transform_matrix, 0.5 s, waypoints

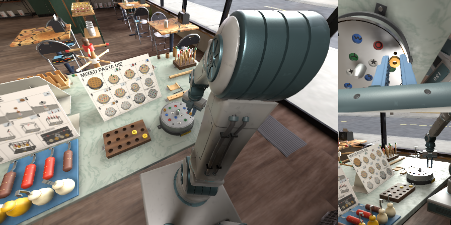R 366 -117 108, 0 0 -100, -84 -54 0, 17. Camera -3 127 628, 61 -19 -77, -30 -95 0
matrix: 0.541 -0.841 0.003 0.366 -0.841 -0.541 0.002 -0.117 0.000 -0.003 -1.000 0.108; gripper: 0.017

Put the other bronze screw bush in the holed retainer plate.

matrix: 0.543 -0.840 0.005 0.366 -0.840 -0.543 0.002 -0.117 0.001 -0.005 -1.000 0.100; gripper: 0.007
